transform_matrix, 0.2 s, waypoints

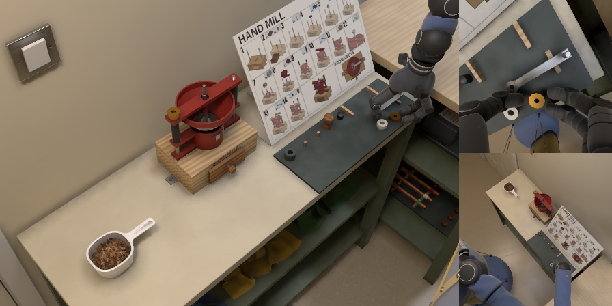R 422 -561 14, 10 7 -99, -77 -63 -12, 37, tips 0 -31 159, 15 29 160, -15 29 160. Base. Camera 243 515 1095, 34 -53 -78, -84 -55 0
matrix: 0.636 -0.765 0.099 0.422 -0.772 -0.632 0.073 -0.561 0.007 -0.123 -0.992 0.014; gripper: 0.037; thumb: 0.000 -0.031 0.159; index: 0.015 0.029 0.160; middle: -0.015 0.029 0.160
base: 0.000 0.000 0.000

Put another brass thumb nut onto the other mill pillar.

matrix: 0.632 -0.769 0.094 0.422 -0.775 -0.628 0.070 -0.561 0.005 -0.117 -0.993 0.014; gripper: 0.023; thumb: 0.000 -0.025 0.159; index: 0.015 0.020 0.160; middle: -0.015 0.020 0.160
